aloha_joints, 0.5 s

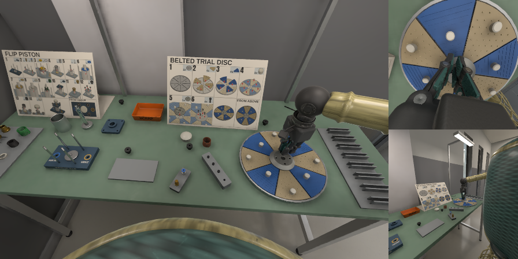R joints 104 52 72 122 -90 -82 131, 627 -202 54, 4 -7 -100, -88 -47 0, 9. Torso joints 604. Base. Head 17 47. Camera 127 22 602, 66 20 -73, 29 -96 0
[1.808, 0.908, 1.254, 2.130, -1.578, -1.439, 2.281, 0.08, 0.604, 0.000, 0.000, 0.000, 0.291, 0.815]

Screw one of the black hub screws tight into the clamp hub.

[1.815, 0.907, 1.250, 2.131, -1.582, -1.429, 2.121, 0.21, 0.602, 0.000, 0.000, 0.000, 0.289, 0.815]
